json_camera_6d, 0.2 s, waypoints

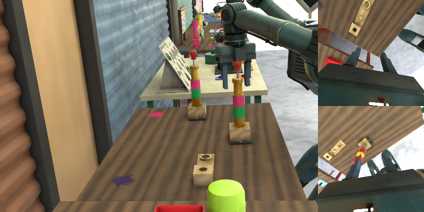R 302 -248 1550, 9 95 30, 55 -30 78, 59. L 236 -69 1199, 9 95 29, 98 -13 14, 58. Base. Camera 1339, -10 -95 -29
{"right": {"position": [0.302, -0.248, 1.550], "rotation": [-0.833, -0.087, 0.547, 0.545, -0.298, 0.783], "gripper": 0.059}, "left": {"position": [0.236, -0.069, 1.199], "rotation": [-0.170, -0.273, 0.947, 0.982, -0.130, 0.138], "gripper": 0.058}, "base": [0.000, 0.000, 0.000]}

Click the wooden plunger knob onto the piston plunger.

{"right": {"position": [0.316, -0.237, 1.615], "rotation": [-0.831, -0.082, 0.550, 0.547, -0.297, 0.782], "gripper": 0.059}, "left": {"position": [0.235, -0.069, 1.199], "rotation": [-0.159, -0.270, 0.950, 0.984, -0.127, 0.129], "gripper": 0.058}, "base": [-0.001, 0.000, 0.001]}
